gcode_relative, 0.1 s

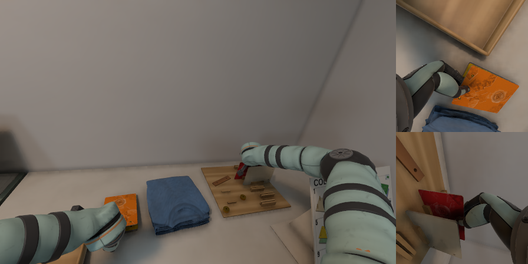R 514 -731 102, -19 -64 -74, 93 -35 7, 0, tips 13 34 104, 18 44 105, 4 44 105. L 573 -157 32, 73 -52 -44, 35 -27 90, 0, tips 12 -33 104, 17 -43 105, 4 -42 105. Base. Head -40 15. Camera 195 -63 546, 66 -62 -43, -63 -77 15

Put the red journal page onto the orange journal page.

T1 M100 (index) 0.1 -1.9 0.7
T2 G91 G1 X0.1 Y0.5 Z-1.4 A0.2 B1.0 C0.1 S0.0
